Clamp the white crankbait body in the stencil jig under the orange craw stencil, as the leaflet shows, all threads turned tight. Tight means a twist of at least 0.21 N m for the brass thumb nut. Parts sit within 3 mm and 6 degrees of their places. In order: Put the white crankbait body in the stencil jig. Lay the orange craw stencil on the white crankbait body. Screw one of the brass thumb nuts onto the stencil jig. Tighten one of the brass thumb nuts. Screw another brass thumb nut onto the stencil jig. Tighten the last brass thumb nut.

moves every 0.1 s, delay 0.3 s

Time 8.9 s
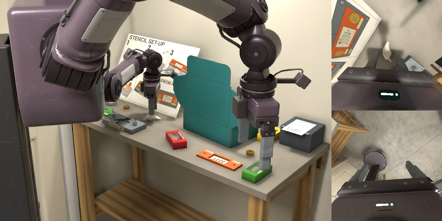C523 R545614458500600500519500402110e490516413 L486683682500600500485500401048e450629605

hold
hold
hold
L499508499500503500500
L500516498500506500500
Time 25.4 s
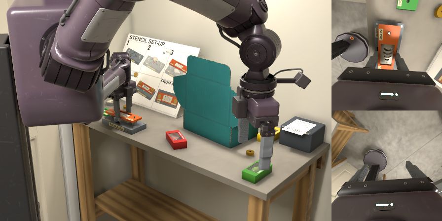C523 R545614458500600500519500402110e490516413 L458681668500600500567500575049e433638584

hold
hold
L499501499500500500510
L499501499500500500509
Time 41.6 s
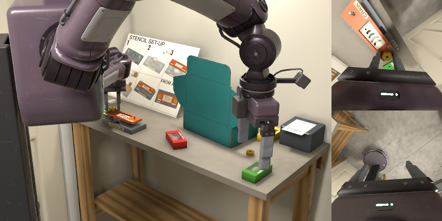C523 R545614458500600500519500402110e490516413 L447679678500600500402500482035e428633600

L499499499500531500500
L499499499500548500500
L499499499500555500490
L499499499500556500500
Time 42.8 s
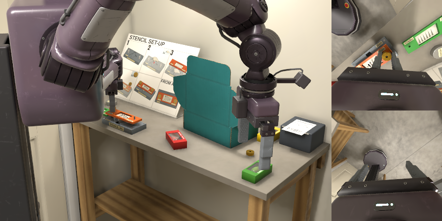C523 R545614458500600500519500402110e490516413 L446679678500600500500500600026e432636592

L500499499500556500500
L499499499500553500510
L499499499500533500509
L499499499500512500500
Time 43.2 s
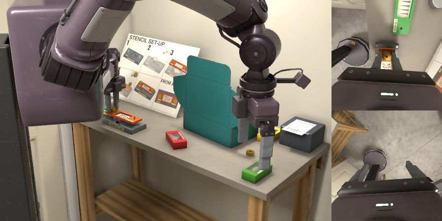C523 R545614458500600500519500402110e490516413 L446679678500600500576500565026e435637589

hold
L499499499500500500500
hold
hold
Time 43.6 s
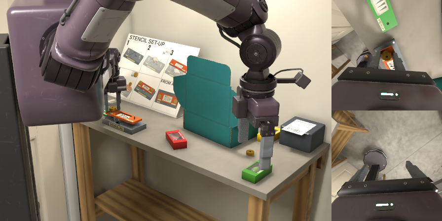C523 R545614458500600500519500402110e490516413 L446679678500600500596500528036e437637589

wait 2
L499500499500476500500
L499500500500451500500
L499499500500444500500
L500499499500444500500
L499499499500443500500
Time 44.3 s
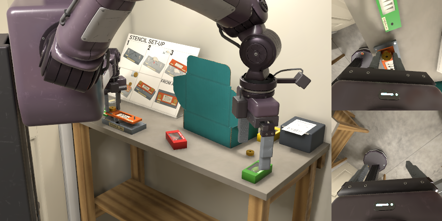C523 R545614458500600500519500402110e490516413 L446679678500600500586500552035e437637589

L499499499500443500500e496499503
L499499499500444500500
L499499499500444500500
L499499500501443500500
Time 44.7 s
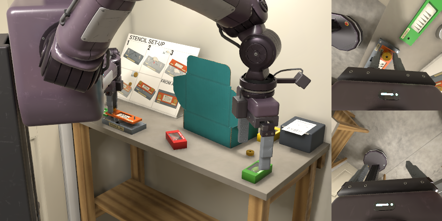C523 R545614458500600500519500402110e490516413 L446679678500600500515500599035e433636591

L499500500501443500500
L499499499500444500500
L499499499499444500500
L500499500500444500500
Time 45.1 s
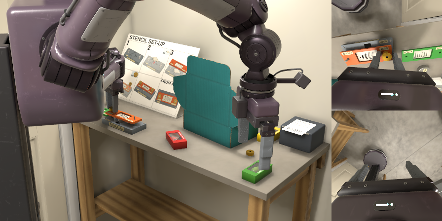C523 R545614458500600500519500402110e490516413 L446679678500600500434500575035e431636593

L500499499500447500485
L499499499500463500500
L499499499500482500500
L499499499500497500500
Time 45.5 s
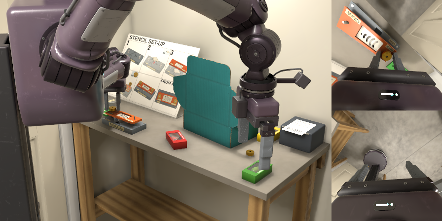C523 R545614458500600500519500402110e490516413 L447679678500600500400500499035e428633598

L499499499500510500500
L499499499500531499500
L499499499500548500500
L500499499500555500490
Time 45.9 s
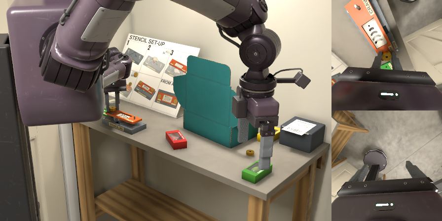C523 R544614458500600500519500402110e490516413 L446679678500600500403500477027e427632601

L500499499500557499500
L500499499500557499500
L499499499500556500500
L499499499500556500500
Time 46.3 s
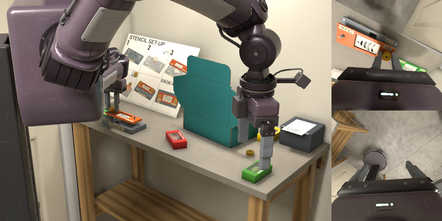C523 R544614458500600500519500402110e490516413 L446679678500600500412500547027e429634597

L499499499500556499500
L500499499500556499500
L500499499500556500500
L499499499500556500500
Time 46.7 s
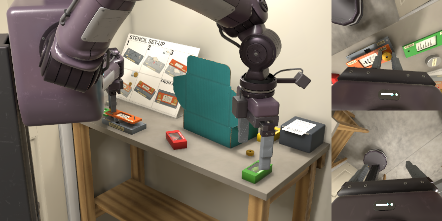C523 R545614458500600500519500402110e490516413 L446679678500600500479500598027e432636593

L499499499500556500500
L499499499500556500500
L500499499500553500510
L500499499500534500509
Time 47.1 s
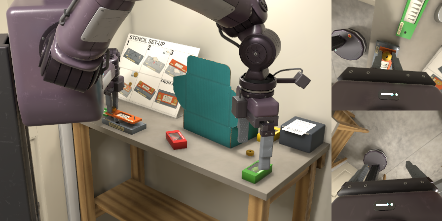C523 R544614458500600500519500402110e490516413 L446679678500600500560500580027e435637590

L499499499500513500500
hold
hold
hold
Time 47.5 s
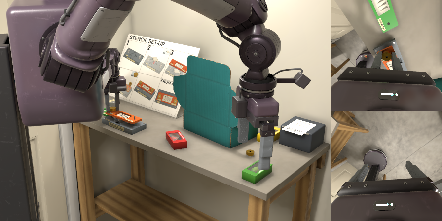C523 R544614458500600500519500402110e490516413 L446679678500600500596500529035e437637589

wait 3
L500499499500476500500
L500499499500451500500
L499500500500443500500
L499500500500443500500
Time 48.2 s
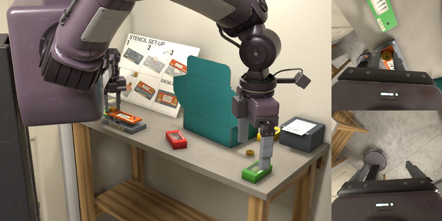C523 R544614458500600500519500402110e490516413 L446679678500600500596500528036e437637589

L499499499500444500500
L499499499500444500500e497499503
L499499499500444500500
L499499499501443500500
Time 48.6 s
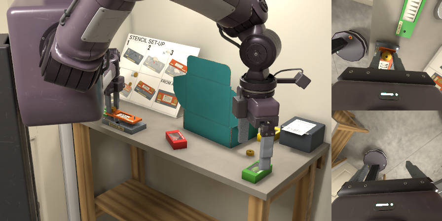C523 R545614458500600500519500402110e490516413 L446679678500600500546500589036e434637590

L499499499501443500500
L499499499500444500500
L499499500500444500500
L499500500500444500500
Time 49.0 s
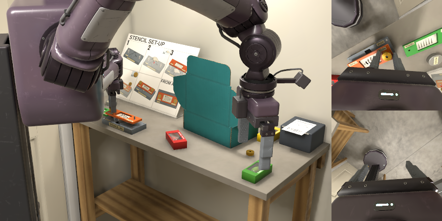C523 R545614458500600500519500402110e490516413 L446679678500600500462500592036e432636592

L500499499500444500500
L500499499500447500485
L499499499500462500500
L499499499500481500500
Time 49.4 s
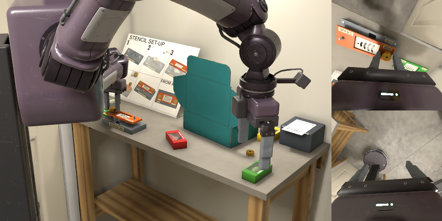C523 R545614458500600500519500402110e490516413 L446679678500600500405500530036e429634597

L499499499500498500500
L499499499500511500500
L500499499500530499500
L499499499500548499500
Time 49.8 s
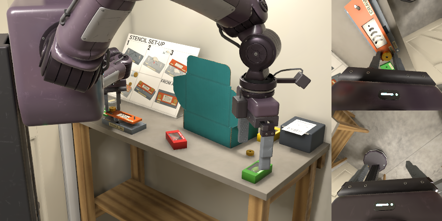C523 R545614458500600500519500402110e490516413 L446679678500600500404500473036e427632600

L499499499500556500500
L499499499500557500490
L500499499500556500500
L500499499500556499500
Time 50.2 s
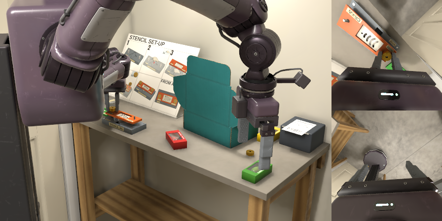C523 R544614458500600500519500402110e490516413 L446679678500600500401500516027e429634598

L499499499500556499500
L499499499500556500500
L499499499500556500500
L500499499500556500500
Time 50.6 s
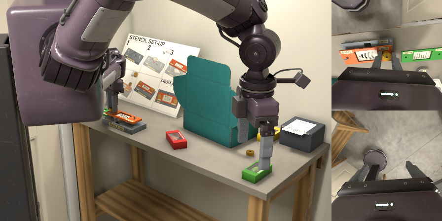C523 R544614458500600500519500402110e490516413 L446679678500600500449500586027e431636593

L499499499500556500500
L499499499500556499500
L500499499500556500500
L500499499500553500510
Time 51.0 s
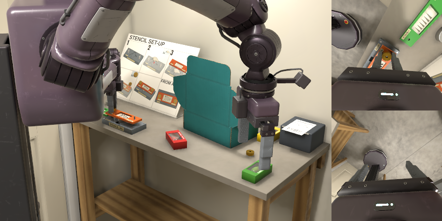C523 R545614458500600500519500402110e490516413 L446679678500600500532500595027e434637590

L499499499500533500509
L499499499500512500500
hold
hold
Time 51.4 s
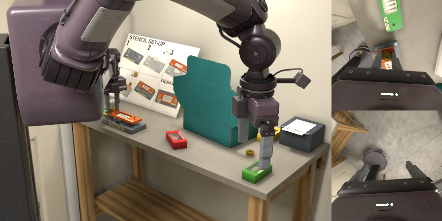C523 R544614458500600500519500402110e490516413 L446679678500600500592500539027e437637589

L499499499500500500500
hold
hold
hold
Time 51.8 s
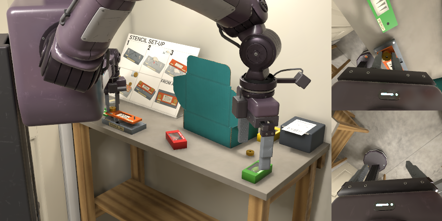C523 R545614458500600500519500402110e490516413 L446679678500600500596500528027e437637589

L499499499500476500500
L499499499500452499500
L499499500500444499500
L500499500500443500500
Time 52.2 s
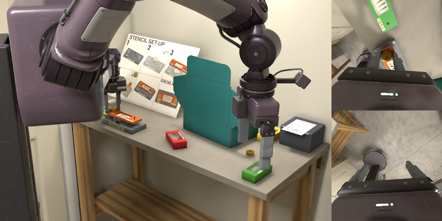C523 R545614458500600500519500402110e490516413 L446679678500600500594500533036e437637589

L499499499500443500500
L499499499500443500500
L500499499500444500500e496499505
L499499499500444500500
